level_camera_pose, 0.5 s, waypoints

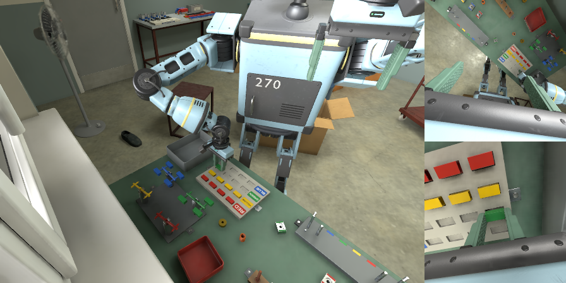R 37 714 694, 0 100 0, -67 -1 74, 33. L 246 171 392, 0 100 1, -96 0 29, 110. Base. Camera 1509, 0 64 77, 100 -1 0
R509678424500600500433499574033 L562543348500600501404500529110 B500500500

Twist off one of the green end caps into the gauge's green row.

R509680423500600500433499574000
